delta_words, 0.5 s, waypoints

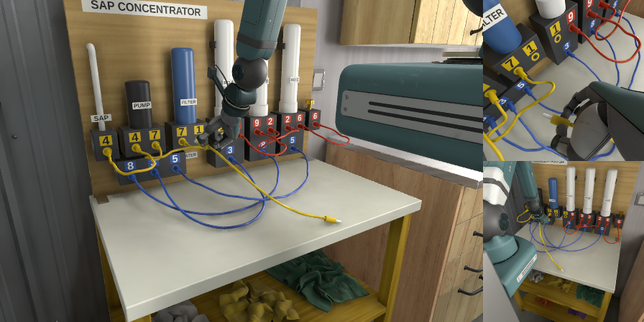R -98 229 777, -76 65 -9, 42 58 69, 1, tips 17 35 106, 20 58 107, 7 45 62. Camera 404, 0 32 95, 100 -1 0

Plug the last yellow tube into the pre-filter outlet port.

R left 2 down 12 away 105 tipnear 8 cw 19 tipleft 1 close 1t502514492i501485492m500500500
